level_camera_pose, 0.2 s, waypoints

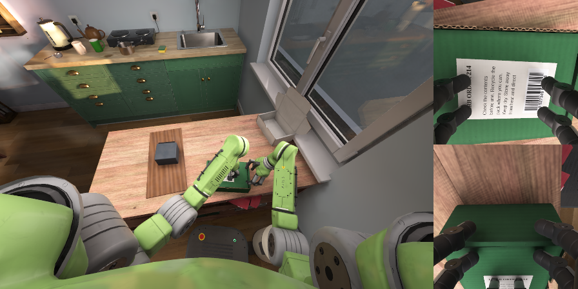R 177 713 302, -35 94 4, -6 2 -100, 60, tips 19 -38 146, 18 38 147, -18 38 147, -18 -38 146. L 41 700 310, -13 99 1, -99 -13 5, 73, tips 18 44 146, 18 -45 147, -18 -46 147, -18 44 146. Base. Camera 1577, 0 82 57, 100 0 0
R544678326465594504494502400060t500500500i500500500m500500500r500500500 L510675328487599501401487505073t500500500i500500500m500500500r500500500 B500500500

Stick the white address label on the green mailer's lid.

R544680325466594502494500400060r500495501 L509673328486599501401486505073t500501500i500500499m500492500
